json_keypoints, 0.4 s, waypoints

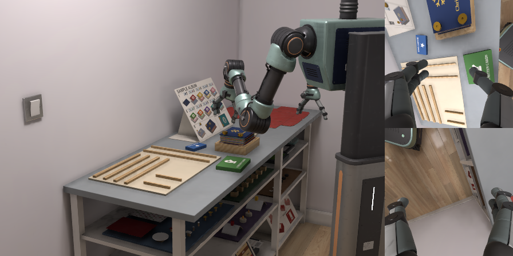R 638 -267 119, 0 -4 -100, 95 32 -1, 126, tips 0 -86 139, 12 85 140, -12 85 140. L 480 300 204, 27 5 -96, -85 -46 -26, 80, tips 0 49 145, 12 -48 146, -12 -48 146. Base. Camera -1508 1193 741, 90 -34 -26, -35 -94 0
{"right": {"points": [638.0, -262.2, 238.6, 569.1, -290.1, 119.4, 707.7, -243.8, 118.1], "thumb": [0.0, -85.7, 138.6], "index": [11.5, 84.6, 140.1], "middle": [-11.5, 84.6, 140.3]}, "left": {"points": [447.0, 294.1, 319.4, 437.5, 276.8, 191.0, 521.9, 322.7, 217.2], "thumb": [0.0, 48.7, 145.2], "index": [11.5, -48.0, 146.5], "middle": [-11.5, -48.0, 146.4]}, "base": [0.0, 0.0, 0.000]}

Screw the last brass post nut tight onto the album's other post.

{"done": true}
